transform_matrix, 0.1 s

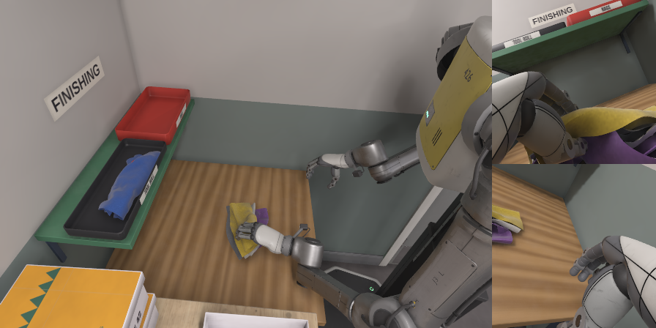R 320 -189 123, 14 4 -99, 96 -27 12, 69, tips 12 8 134, 25 94 135, 7 94 136, -11 94 132. L 522 98 54, 72 -16 -68, -70 -18 -69, 19, tips 16 -33 134, 25 -68 136, 6 -68 136, -11 -69 131. Base. Camera 363 647 885, 22 -71 -66, -94 -33 4
right matrix: 0.260 0.956 0.137 0.320 0.963 -0.268 0.039 -0.189 0.074 0.122 -0.990 0.123; gripper: 0.069; thumb: 0.012 0.008 0.134; index: 0.025 0.094 0.135; middle: 0.007 0.094 0.136; ring: -0.011 0.094 0.132
left matrix: 0.012 -0.698 0.716 0.522 -0.970 -0.182 -0.161 0.098 0.243 -0.693 -0.679 0.054; gripper: 0.019; thumb: 0.016 -0.033 0.134; index: 0.025 -0.068 0.136; middle: 0.006 -0.068 0.136; ring: -0.011 -0.069 0.131
base: 0.000 0.000 0.000

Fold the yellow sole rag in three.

right matrix: 0.260 0.956 0.137 0.320 0.963 -0.268 0.039 -0.190 0.074 0.122 -0.990 0.123; gripper: 0.070; thumb: 0.011 0.008 0.133; ring: -0.011 0.095 0.131
left matrix: 0.023 -0.702 0.712 0.522 -0.971 -0.185 -0.151 0.099 0.238 -0.688 -0.686 0.056; gripper: 0.023; thumb: 0.016 -0.030 0.134; index: 0.025 -0.071 0.136; middle: 0.006 -0.071 0.136; ring: -0.011 -0.072 0.131
